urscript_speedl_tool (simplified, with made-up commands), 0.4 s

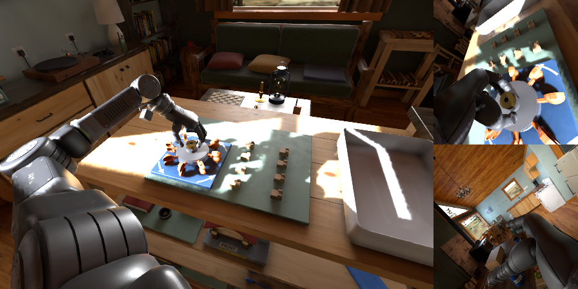R 493 -70 -124, 73 9 68, 68 -23 -70, 96, tips 15 -12 123, 21 106 124, 4 106 125, -13 107 122, -28 104 102. L -109 444 543, 0 100 -1, -100 0 -5, 42, tips 15 -19 124, 24 -75 125, 6 -75 125, -10 -40 64, -22 -39 58. Base. Head 49 38. Camera 531, -3 64 77, 100 4 0

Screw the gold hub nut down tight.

right: speedl(in_tool([0.000, 0.000, 0.000, 0.00, 0.00, 0.00]), a=5)
right: rq_move(0)
right: set_thumb([0.000, 0.000, 0.000])
right: set_index([0.000, 0.000, 0.000])
right: set_middle([0.000, 0.000, 0.000])
right: set_ring([0.000, 0.000, 0.000])
right: set_little([0.000, 0.000, 0.000])
left: speedl(in_tool([0.000, -0.002, 0.001, 0.00, 0.00, 0.00]), a=5)
left: rq_move(141)
left: set_thumb([0.000, 0.000, 0.000])
left: set_index([-0.003, 0.001, 0.000])
left: set_middle([0.000, 0.000, 0.000])
left: set_ring([0.000, 0.000, 0.002])
left: set_little([0.000, 0.000, 0.000])
set_base([0.000, 0.000, 0.000])
set_head([0.00, 0.00])
